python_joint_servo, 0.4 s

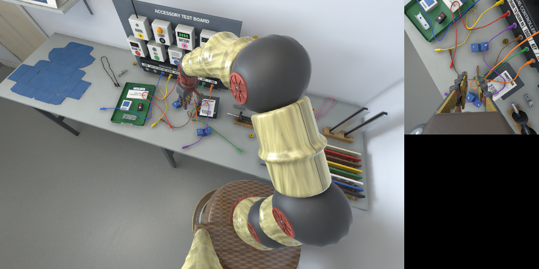R joints -29 8 39 87 7 36 -25, 552 306 186, 12 14 -98, 75 -66 0, 22. Torso joints 190. Base. Camera 38 198 909, 43 2 -90, 5 -100 0
arm.servo_j([-0.497, 0.134, 0.682, 1.512, 0.115, 0.634, -0.444])
arm.gripper.move(0.022)
torso.move(0.190)
base.move(0.000, 0.000, 0.000)

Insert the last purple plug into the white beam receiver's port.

arm.servo_j([-0.536, 0.053, 0.750, 1.608, 0.236, 0.603, -0.925])
